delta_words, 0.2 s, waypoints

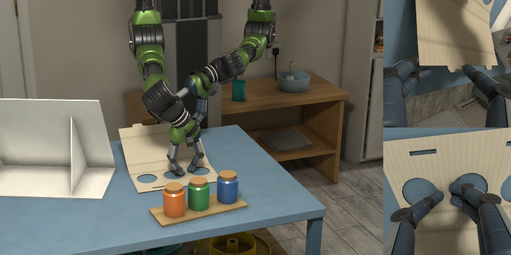R -27 789 1650, 0 100 0, -96 0 -29, 8, tips 0 -14 146, 12 12 148, -12 12 147. L -37 712 1849, -47 82 -34, -73 -57 -37, 47, tips 0 32 146, 12 -33 147, -12 -31 147. Base. Camera 807, 0 37 93, 100 1 0

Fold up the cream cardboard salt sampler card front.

R down 5 tipaway 0 close 8t500530482i500474487m500475488 L right 8 up 41 near 29 tipnear 4 ccw 3 tipright 2 close 2t500500500i500503499m500500500 B500500500
